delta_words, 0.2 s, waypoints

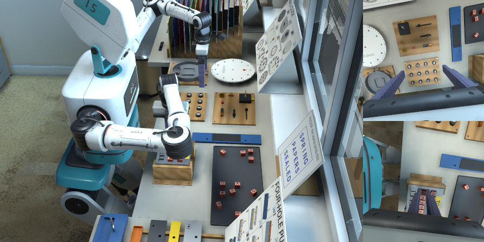R -83 1095 1266, 0 100 0, 99 0 -11, 17. L 48 1012 1578, 0 100 0, -12 0 -99, 128. Base. Camera 1958, -3 62 78, 100 5 0

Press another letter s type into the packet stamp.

R down 5 close 17 B500500500
